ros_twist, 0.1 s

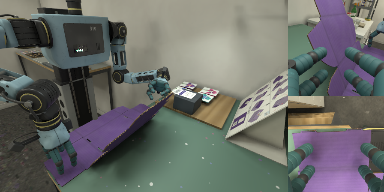R 414 -320 31, 0 0 -100, -100 1 0, 64, tips 18 -39 132, 19 42 132, -19 42 131, -19 -40 132. L 494 78 129, 43 -90 -11, -88 -44 15, 23, tips 19 20 131, 19 -20 131, -19 -20 131, -19 20 131. Base. Camera 803 -405 416, -55 70 -45, 77 63 3

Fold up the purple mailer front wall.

right_twist: {linear: {x: 0.000, y: 0.083, z: 0.048}, angular: {x: 0.27, y: 0.28, z: -0.96}}
right_gripper: {position: 0.048}
right_thumb: {thumb_x: 0.000, thumb_y: 0.073, thumb_z: -0.001}
right_index: {index_x: 0.000, index_y: -0.051, index_z: 0.001}
right_middle: {middle_x: 0.000, middle_y: -0.051, middle_z: 0.001}
right_ring: {ring_x: 0.000, ring_y: 0.043, ring_z: 0.003}
left_twist: {linear: {x: -0.188, y: -0.099, z: -0.065}, angular: {x: 0.95, y: -0.92, z: -0.68}}
left_gripper: {position: 0.024}
left_thumb: {thumb_x: 0.000, thumb_y: 0.000, thumb_z: 0.000}
left_index: {index_x: 0.000, index_y: 0.000, index_z: 0.000}
left_middle: {middle_x: 0.000, middle_y: 0.000, middle_z: 0.000}
left_ring: {ring_x: 0.000, ring_y: 0.000, ring_z: 0.000}
cmd_vel: {linear: {x: 0.000, y: 0.000}, angular: {z: 0.00}}
